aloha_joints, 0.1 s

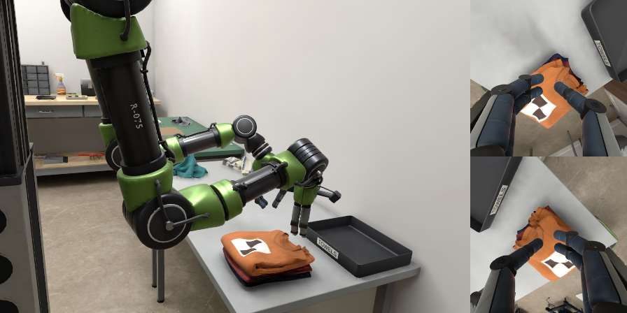R joints -8 5 101 31 -69 141, 554 -88 952, 7 13 -99, -69 -71 -14, 16, tips 0 -17 145, 12 16 147, -12 16 147. L joints -8 5 101 30 -69 142, 554 82 953, 7 -11 -99, 70 -71 13, 16, tips 0 17 146, 12 -16 146, -12 -16 146. Torso joints 733. Base. Camera 35 -791 1372, 40 88 -27, 91 -40 5
[-0.147, 0.090, 1.767, 0.521, -1.198, 2.481, 0.13, 0.000, 0.017, 0.146, 0.012, -0.016, 0.146, -0.012, -0.016, 0.146, -0.140, 0.091, 1.762, 0.537, -1.200, 2.466, 0.13, 0.000, -0.017, 0.145, 0.012, 0.016, 0.147, -0.012, 0.016, 0.147, 0.733, 0.000, 0.000, 0.000]

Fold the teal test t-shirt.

[-0.144, 0.088, 1.769, 0.524, -1.199, 2.478, 0.13, 0.000, 0.017, 0.146, 0.012, -0.016, 0.146, -0.012, -0.017, 0.146, -0.144, 0.091, 1.764, 0.533, -1.199, 2.469, 0.13, 0.000, -0.018, 0.146, 0.012, 0.016, 0.147, -0.012, 0.016, 0.147, 0.733, -0.001, 0.020, 0.000]
